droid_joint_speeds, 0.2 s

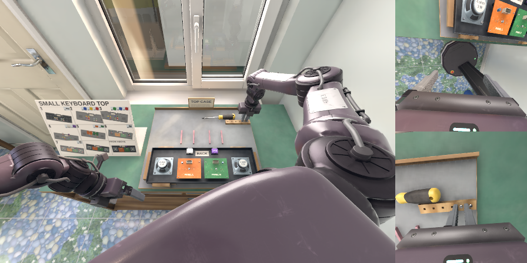R joints 72 59 -109 50 -57 14 -64, 467 -562 44, 0 0 -100, -50 -87 0, 14. L joints 100 47 -121 120 -57 13 131, 329 122 175, -26 -25 -93, -46 -82 35, 110. Torso joints 772. Base. Head -30 55. Camera 118 -38 732, 49 -29 -82, -50 -87 0

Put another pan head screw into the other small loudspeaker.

[-0.07, -0.05, 0.00, -0.08, 0.06, 0.03, 0.00, 0.88, 0.00, 0.00, 0.00, 0.00, 0.00, 0.00, 0.00, 0.00, 0.000, 0.000, 0.000, 0.00, 0.00, 0.00]
